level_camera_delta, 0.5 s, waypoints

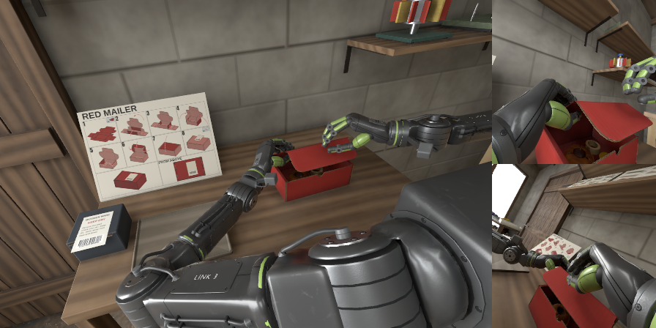R 194 343 549, -74 65 17, -58 -74 33, 6, tips 15 37 124, 21 57 125, 4 58 125, -12 55 122, -28 57 109. L 104 399 622, 81 29 50, 19 69 -70, 4, tips 15 -36 124, 21 -54 123, 4 -57 125, -12 -60 121, -27 -61 109. Base. Camera 1379, -4 57 82, 100 8 0

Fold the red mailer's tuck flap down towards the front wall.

R457535471512497487495t500509499i500492499m500492500r500496500l500497500 L498505501498500499496t504478491i500507497m501509496r500504499l498503499
